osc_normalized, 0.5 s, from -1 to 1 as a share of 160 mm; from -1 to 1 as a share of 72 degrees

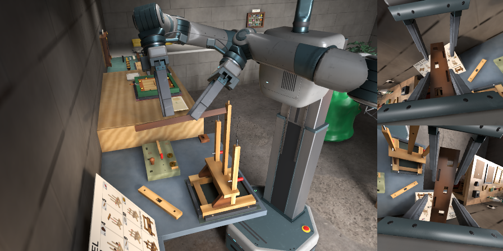R 749 78 442, 12 46 -88, 36 81 47, 78. L 689 119 431, 77 2 -63, -36 -81 -47, 60. Base. Camera 1054 623 759, -49 -71 -50, -81 58 -3

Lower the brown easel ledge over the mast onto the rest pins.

[-0.213, -0.533, -0.210, -0.064, -0.041, 0.221, 0.65, -0.103, -0.010, 0.064, -0.027, 0.052, -0.147, 0.23, 0.000, 0.000, 0.000]
